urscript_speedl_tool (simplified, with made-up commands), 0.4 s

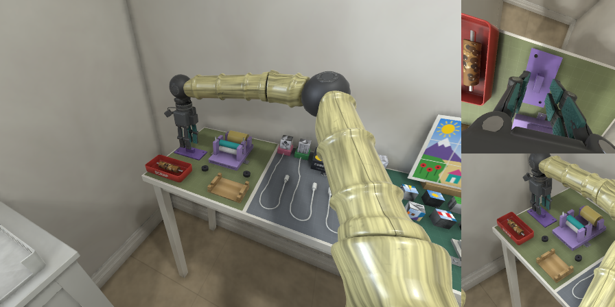R -177 438 741, 0 100 0, 43 0 90, 40. Base. Head -25 34. Camera 497, 0 56 83, 100 0 0

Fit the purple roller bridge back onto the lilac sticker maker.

speedl(in_tool([0.002, 0.000, 0.077, 0.00, 0.00, 0.00]), a=5)
rq_move(187)
set_base([0.000, 0.000, 0.000])
set_head([0.00, 0.00])
